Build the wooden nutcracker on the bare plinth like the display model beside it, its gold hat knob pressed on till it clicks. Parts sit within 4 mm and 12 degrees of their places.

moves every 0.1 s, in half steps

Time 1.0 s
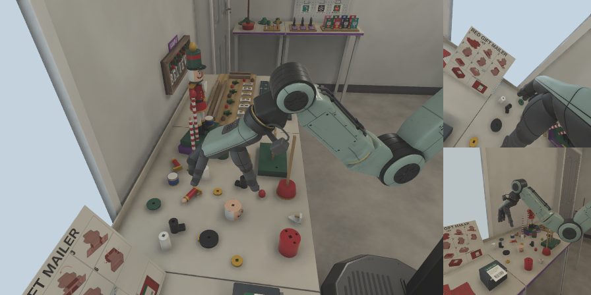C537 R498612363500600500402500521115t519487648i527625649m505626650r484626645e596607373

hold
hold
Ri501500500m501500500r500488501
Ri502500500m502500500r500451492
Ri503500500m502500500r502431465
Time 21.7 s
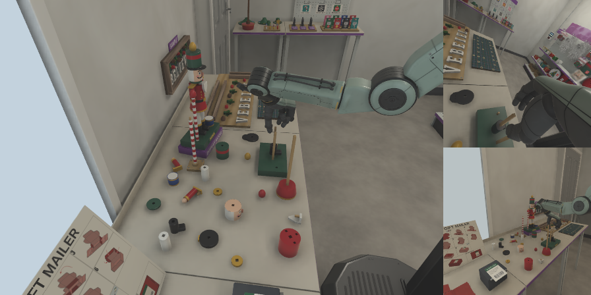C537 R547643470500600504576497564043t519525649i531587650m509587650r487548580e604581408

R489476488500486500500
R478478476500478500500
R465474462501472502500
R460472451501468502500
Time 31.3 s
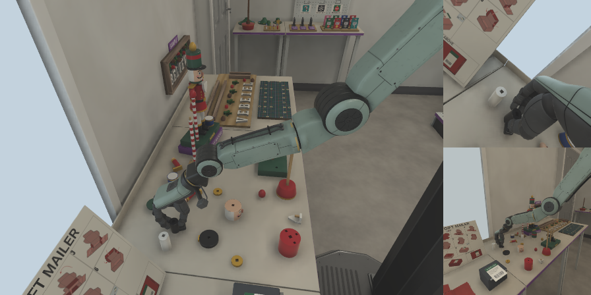C537 R458674385500600500400500506020t519535649i532574650m508575650r487548576e567582390

R500478500r500500497
R500474500t502513497i498492498r500500497
R506478503r500501497
R521486514502502499500
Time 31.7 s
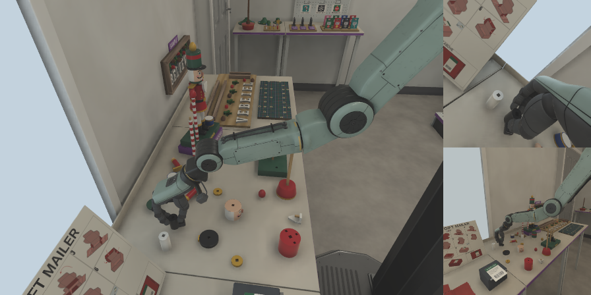C537 R458669386500600500400500506020t519535649i531574651m508575649r487549572e570584390

R538492527502506499500t502514496r500501497
R555498538503514501500t502515496i498491497m500494498r500501497
R565504544503518501500t502516496i498490497m500493498
R566512546502516499500t502517495m500493497r500501498
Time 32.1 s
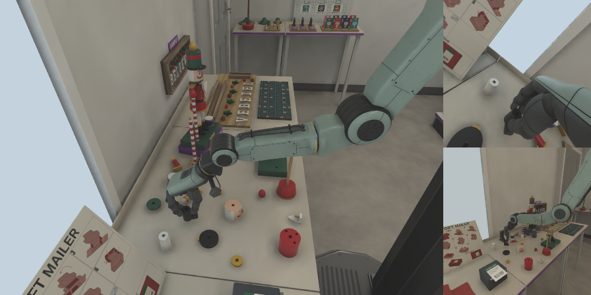C537 R469669393500600501401500515019t519536649i531574651m508575650r487550569e584591391

R558514543499512498500r500502499
R541512532497506499500
R522508520498504501500
R509504509500502500500
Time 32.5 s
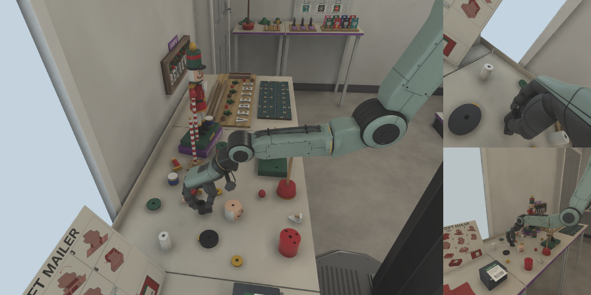C537 R479671400500600500402500521019t519536649i531574651m508575649r487552568e593594393

hold
hold
R500506500498502501500
R500514500495504503500
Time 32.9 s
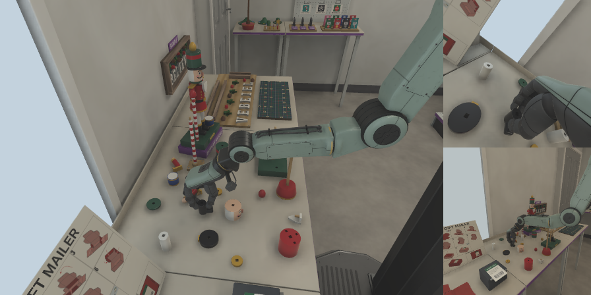C537 R479672400500600499402500522019t519536649i531574651m508575649r487552568e593594393

R500518500496506505500
R500514500496506505500
R500508500
hold
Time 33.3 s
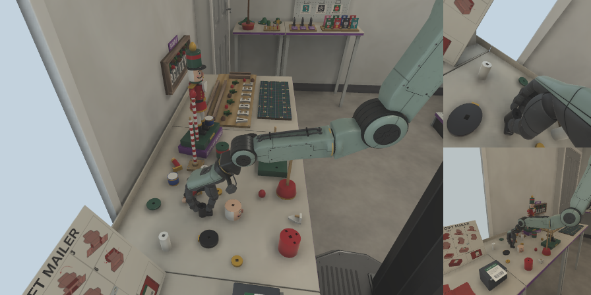C537 R479675400497600496403498525019t519536649i531574651m508575649r487552568e594594393

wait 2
Rt501509498i499495499m500496499
Rt500499500i500499500m500499500
Ri500501500m500501500
hold
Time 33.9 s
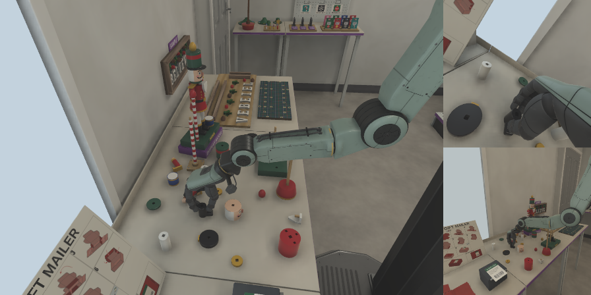C537 R479675400497600496403498525023t519534649i531575651m508576650r487552568e594594393

Rt500500499i500501500m500501500
Rt500499500i500501500m500501500
Rt500495500i500505500m500505500r500500501
Rt500492500i499510499m500509500r500498505
Rt501491500i500511499m500510500r500497508
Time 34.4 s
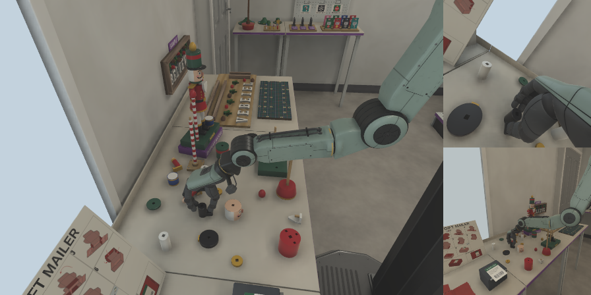C537 R479675400497600496403498525037t519527649i531583650m508583650r487550571e594594393

Rt501496500i500507499m500506500r500497508
Rr500499506
hold
Rr500500502
hold
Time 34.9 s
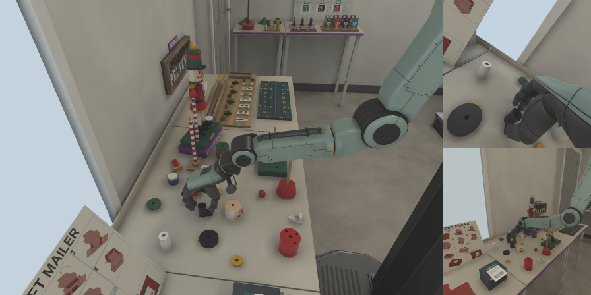C537 R479675400497600496403498525043t520525649i531588650m508587650r487549579e594594393

R500492500
R501478502
R503472501500498500500
R503476501500494500500
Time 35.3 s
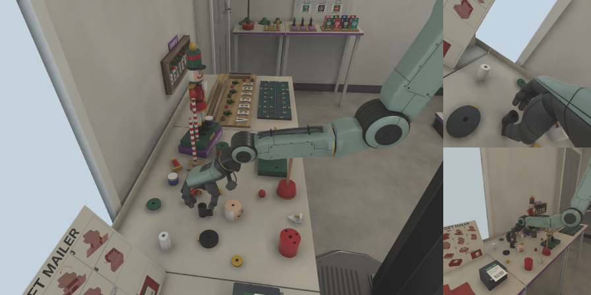C537 R479671401497600496403498524043t520525649i531588650m508587650r487548579e595595393

R500482504500488500500
R498486508500480500500
R497484511500472500500
R499476514501466497500
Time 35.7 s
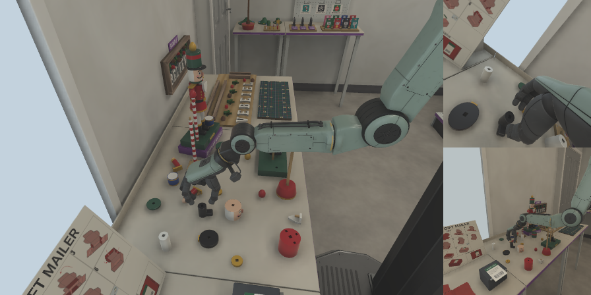C537 R479667402497600496401498510043t520525649i531588650m508587650r487548579e595595395

R500472512501464497500
R500474504502464499500
R498482496503464501500
R499492489504462500500
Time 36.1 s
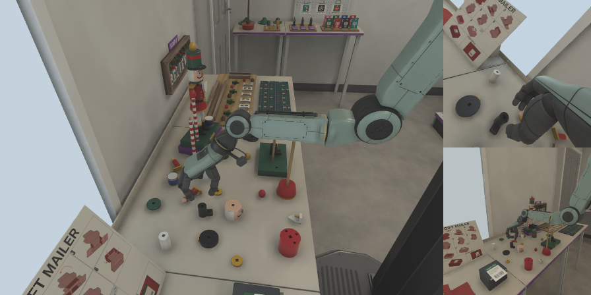C537 R479662403499600498402498482043t520525649i531588650m508587650r487548579e592594397

R500502488504462498500
R500508488502464499500
R500512491500464500500
R500518496500464500500
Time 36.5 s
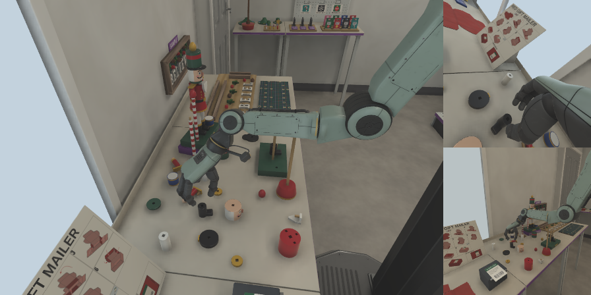C537 R479663401500600500411500455043t520525649i531588650m508587650r487548579e587592399

R499518498500466500500
R500518500499468498500
R500514500499474498500
R500510500500484500500
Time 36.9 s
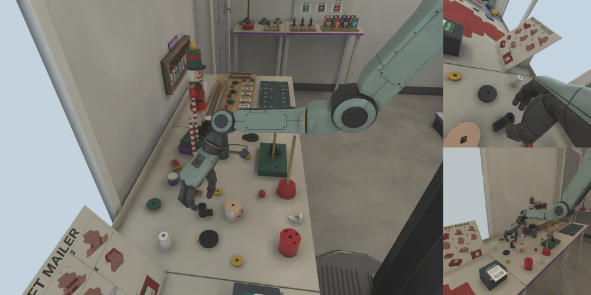C537 R479667400500600500424500435043t520525649i531588650m508587650r487548579e579588403

R500506500500490500500
hold
hold
hold
hold
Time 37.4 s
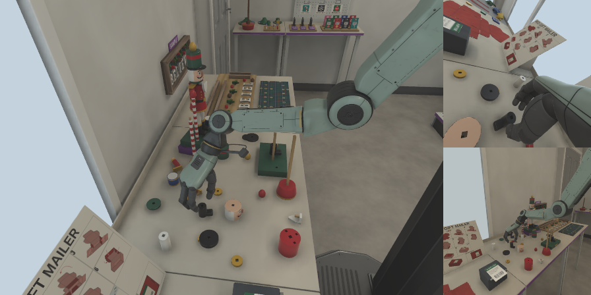C537 R479668401500600500427500431043t520525649i531588650m508587650r487548579e577587403

R500504500
R500508500
R498510501503500501500
R498510501
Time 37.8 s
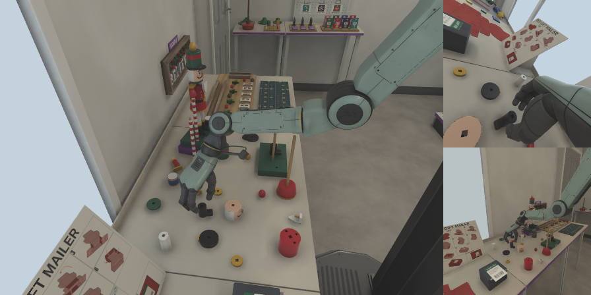C537 R479670401500600501427501431043t520525649i531588650m508587650r487548579e577587403

R500512500
R500512500
R501510502
R501510502
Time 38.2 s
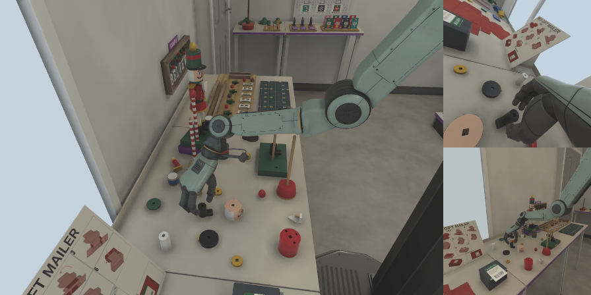C537 R479672401500600501427501432043t520525649i531588650m508587650r487548579e576586404

R500510500
R500512500
R502512499
R500508500
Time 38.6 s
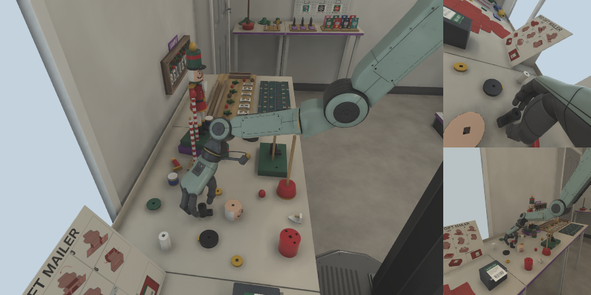C537 R479675401500600501427501432043t520525649i531588650m508587650r487548579e575586404

hold
hold
hold
Rt500504500i500497500m500496500
Rt500505500i500496500m500495500
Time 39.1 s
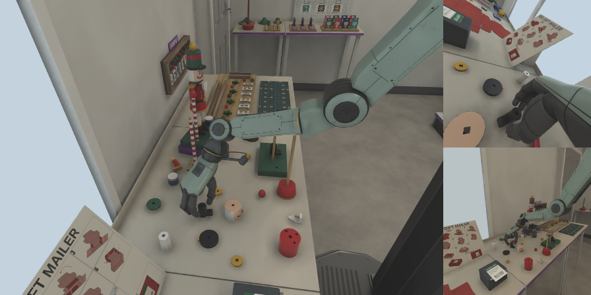C537 R479675401500600501427501432039t520527649i531586650m508585650r487548579e575585404

Ri500496500m500495500
Rt500504500i500496500m500495500
Rt500504500i500496500m500495500
Rt500504500i500496500m500495500
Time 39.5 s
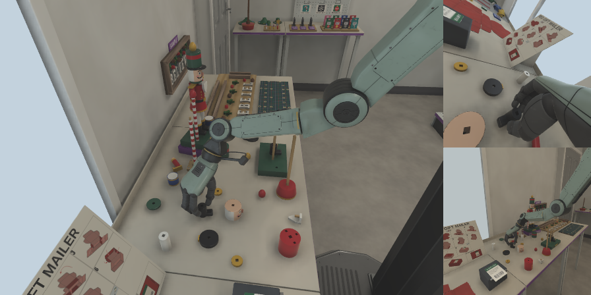C537 R479675401500600501427501432028t520532649i531581650m508579650r487548579e575586404

Rt500504500i500496500m500495500
Rt499504500i500496500m500495500
Rt499504500i500496500m500495500
Rt500499500i500496500m500500499
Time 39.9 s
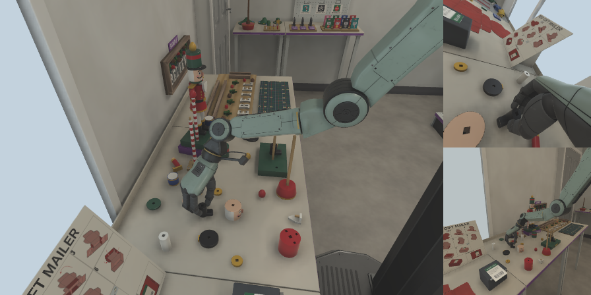C537 R479675401500600501427501432022t520534649i531576650m508575651r487548579e575586404

Ri500498500m500501499
Rt500509498m500496498r500500499
Rt501516496i499496498m499492498r500500496
Rt501512498i499497499m499494499
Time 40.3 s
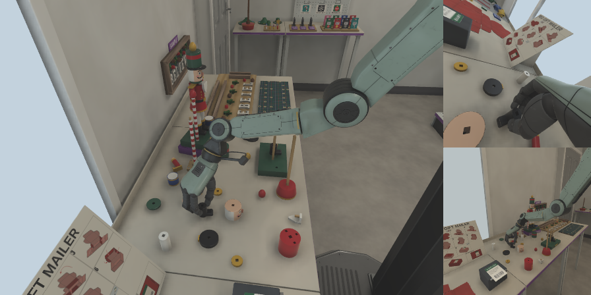C537 R479675401500600501427501432020t520536649i531576650m508574650r487549577e575586404

R500494500t501511497i499496499m499493498r500500496
R500484500t500512497i499495499r500500497
R500478500r500500497
R502476499m500493497r500501497
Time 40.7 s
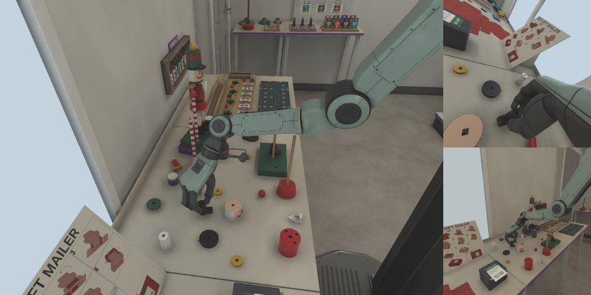C537 R479671401500600501427501432020t520536649i531576650m508574650r487549572e576586404

R507476505500502500500r500501497
R514478517500506500500
R528476535500506500500r500501497
R542470548500506500500
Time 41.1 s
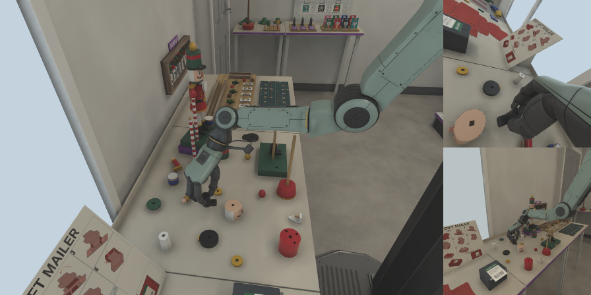C537 R484666406500600501425500434020t520536649i531576650m508574650r487550569e582589404

R552464558500506500500r500501498
R560460563500506500500t500514496i499494498m500492497r500501499
R565458565499504498500t500516496i499493498m500491497
R567458564499504498500t500516495m500491496
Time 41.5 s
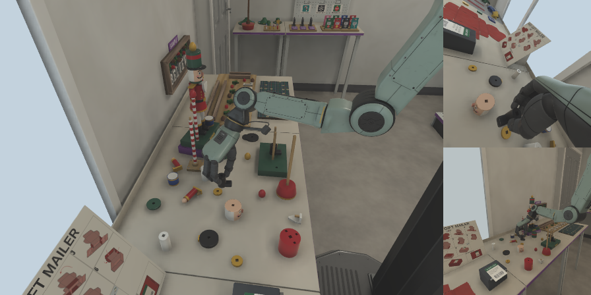C537 R497657420499600500422499437020t520536649i531576650m508574650r487551567e594593404

R569460563499506498500i499493498
R572462561
R574462560501504497500
R572462561501504497500
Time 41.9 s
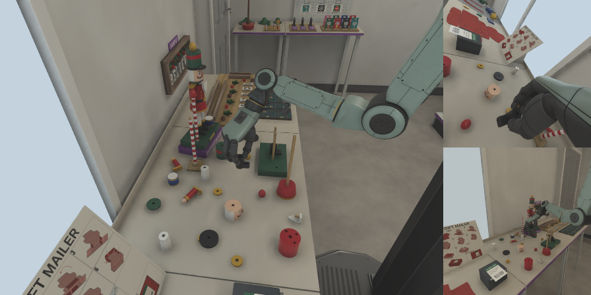C537 R513648433499600500420499441019t520536649i531576650m508574650r487551567e604596404

R572462561500504496500
R572464561498506496500
R572464561499506498500
R572464561501504497500
